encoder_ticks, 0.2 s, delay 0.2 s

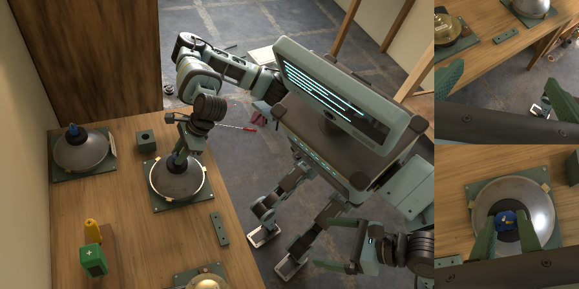R joints 145 55 -92 125 -96 95 88, 493 -259 986, 41 -14 -90, -34 -94 -1, 27. L joints 81 68 -8 139 -69 75 0, 376 199 1062, 34 -73 -60, -92 -39 -5, 110. Torso joints 319. Base. Camera 829 242 1807, -44 -44 -78, -78 62 9
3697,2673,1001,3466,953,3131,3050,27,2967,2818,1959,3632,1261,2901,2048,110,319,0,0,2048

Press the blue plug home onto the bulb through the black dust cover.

3699,2673,1002,3464,955,3132,3048,43,2965,2818,1960,3632,1261,2900,2047,110,319,0,0,2048
